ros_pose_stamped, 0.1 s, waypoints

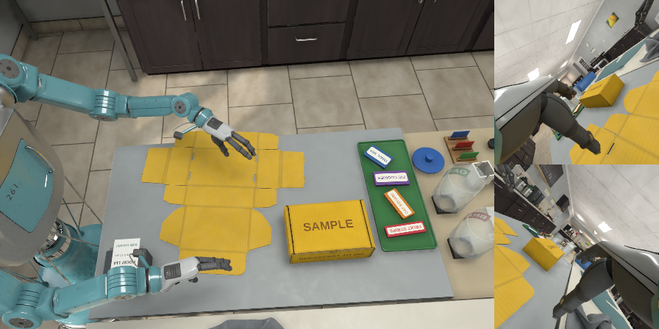R 649 -179 925, 56 15 -81, 78 21 58, 96, tips 15 -12 123, 21 106 124, 4 106 125. L 692 193 926, 50 -29 -81, -70 41 -58, 96, tips 15 12 123, 21 -106 124, 4 -106 125. Base. Camera 821 -486 1950, -8 53 -84, 100 7 -5
right_pose: {position: {x: 0.6493, y: -0.1786, z: 0.9252}, orientation: {x: 0.580, y: 0.754, z: 0.245, w: 0.185}}
right_gripper: {position: 0.0960}
right_thumb: {thumb_x: 0.0150, thumb_y: -0.0120, thumb_z: 0.1231}
right_index: {index_x: 0.0212, index_y: 0.1057, index_z: 0.1242}
right_middle: {middle_x: 0.0041, middle_y: 0.1064, middle_z: 0.1253}
left_pose: {position: {x: 0.6924, y: 0.1932, z: 0.9255}, orientation: {x: -0.476, y: 0.825, z: -0.265, w: 0.153}}
left_gripper: {position: 0.0960}
left_thumb: {thumb_x: 0.0151, thumb_y: 0.0120, thumb_z: 0.1231}
left_index: {index_x: 0.0212, index_y: -0.1057, index_z: 0.1242}
left_middle: {middle_x: 0.0041, middle_y: -0.1062, middle_z: 0.1253}
base: {forward: 0.0000, left: 0.0000, turn_left: 0.000}

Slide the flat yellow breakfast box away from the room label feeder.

right_pose: {position: {x: 0.6488, y: -0.1774, z: 0.9248}, orientation: {x: 0.580, y: 0.756, z: 0.242, w: 0.184}}
right_index: {index_x: 0.0212, index_y: 0.1056, index_z: 0.1243}
right_middle: {middle_x: 0.0040, middle_y: 0.1063, middle_z: 0.1253}
left_pose: {position: {x: 0.6923, y: 0.1939, z: 0.9263}, orientation: {x: -0.476, y: 0.824, z: -0.265, w: 0.153}}
base: {forward: -0.0736, left: 0.1126, turn_left: -0.047}
